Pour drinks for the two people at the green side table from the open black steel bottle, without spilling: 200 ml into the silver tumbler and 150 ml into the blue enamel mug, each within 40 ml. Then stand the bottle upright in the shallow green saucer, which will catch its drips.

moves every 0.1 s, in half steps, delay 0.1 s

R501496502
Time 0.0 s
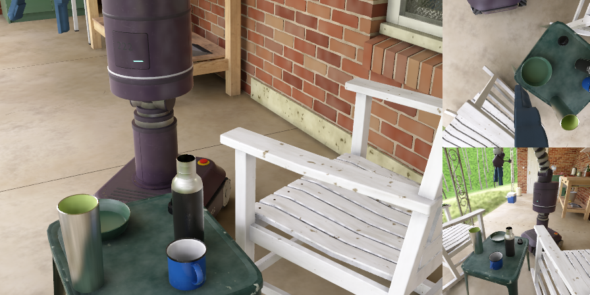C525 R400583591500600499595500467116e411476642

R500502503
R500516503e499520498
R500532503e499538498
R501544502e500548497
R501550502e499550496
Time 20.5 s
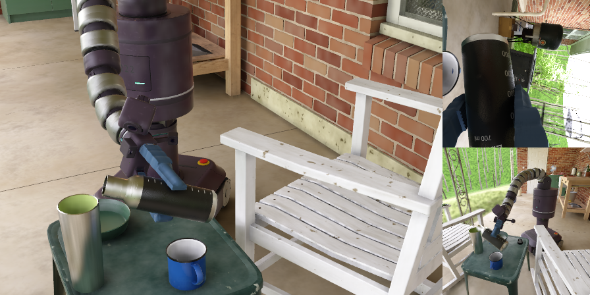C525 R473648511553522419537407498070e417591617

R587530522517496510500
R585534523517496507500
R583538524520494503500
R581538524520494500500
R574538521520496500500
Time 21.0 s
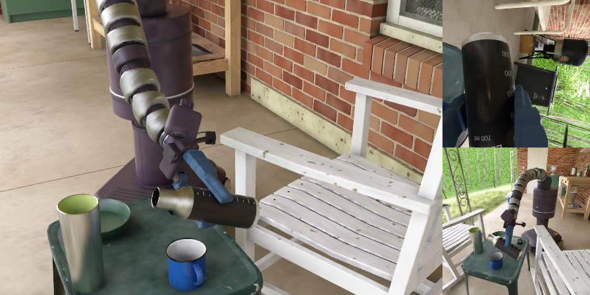C525 R497658516556540427543411485070e433589616

R567534518519498496500
R555530515517500493500
R540520511513500491500
R529512509510500493500
R513504505505500497500
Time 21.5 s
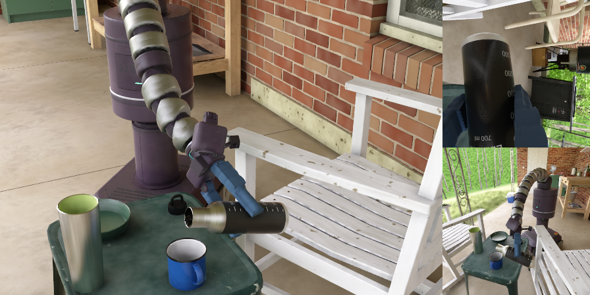C525 R512668520560547436538412472070e448592613

hold
hold
hold
R501492504
hold
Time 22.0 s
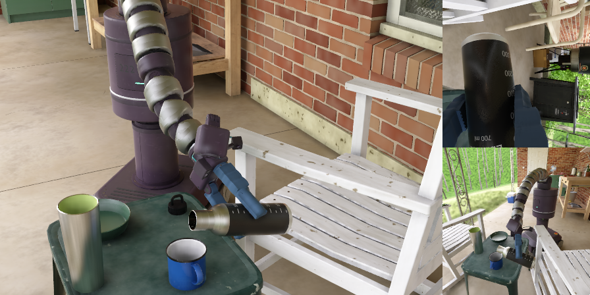C525 R514669520561547436537412471070e449593613

hold
hold
hold
hold
hold
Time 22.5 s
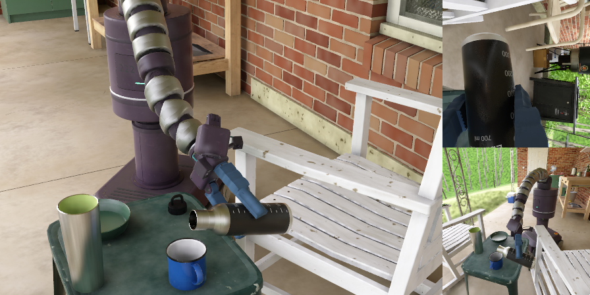C525 R514669520561547436538412471070e449593613

hold
hold
hold
hold
hold
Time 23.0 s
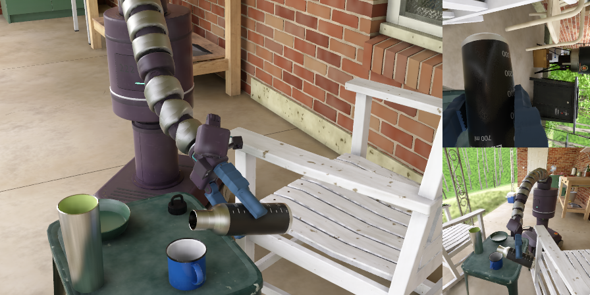C525 R514669520561547436537412471070e449593613

hold
hold
hold
hold
hold
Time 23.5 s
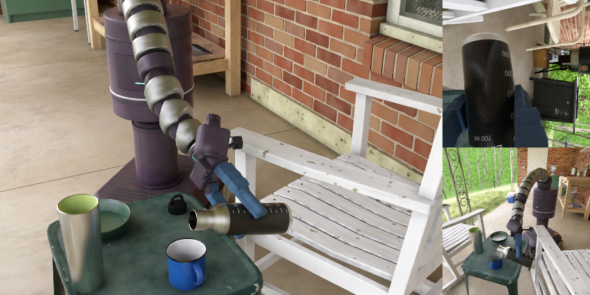C525 R514669520561547436537412471070e449593613

hold
hold
hold
hold
hold
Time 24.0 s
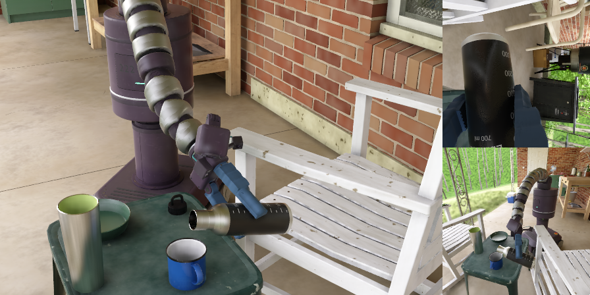C525 R514669520561547436538412471070e449593613

hold
hold
hold
hold
hold
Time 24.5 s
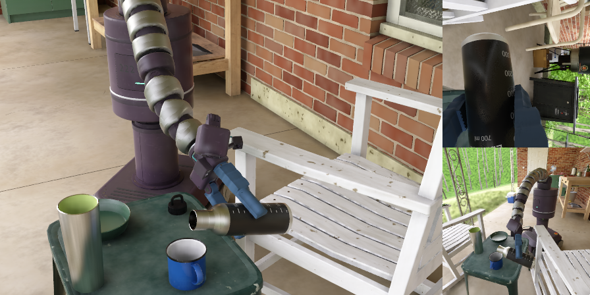C525 R514669520561547436537412471070e449593613

hold
hold
R500490503504500495500
R500486503505500489500
R497482502505500487500
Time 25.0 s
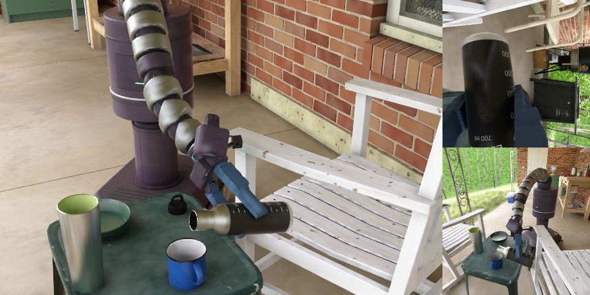C525 R514668520562546437535411469070e449593613

R494480502507500485500
R496480501507500485500
R497482500507500485500
R497482500503500488500
R496482501503500490500
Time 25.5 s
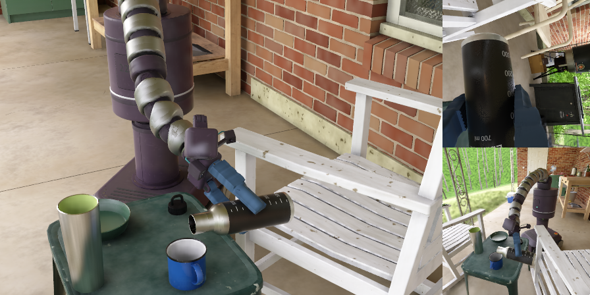C525 R513665520568542440523410464070e446595612

R496482501503500493500
R498484501501500494500
R498488501
R497492502500500497500
R497490502
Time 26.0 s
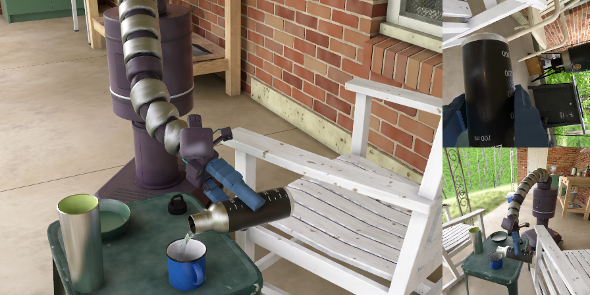C525 R513663519570539440518409462070e444595611

R498492501502500499500
R498492501502500499500
R498492501500500497500
R497490502
R497492502500500497500
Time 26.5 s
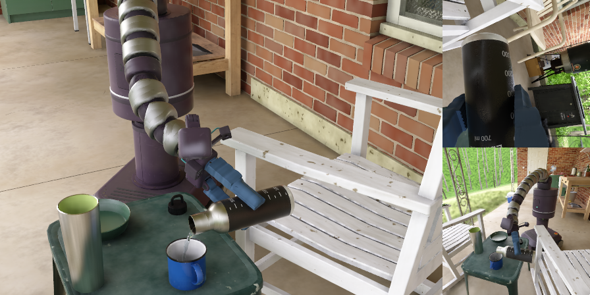C525 R513662519571538441516409462070e443596611

R498492504
R498492504502500499500
R498490504502500499500
R498490501500500497500
R498490501500500497500
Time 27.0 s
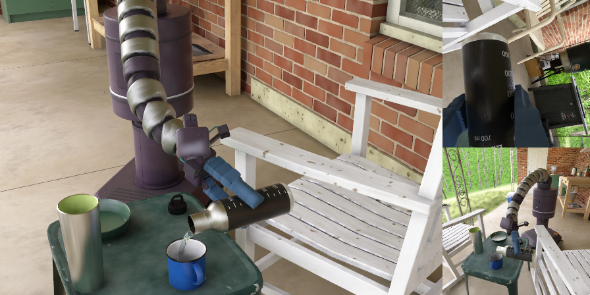C525 R512661519572537441514409461070e443596611

R498492501500500497500
R498492504500500497500
R498492504500500497500
R500490503503500498500
R500490503503500498500
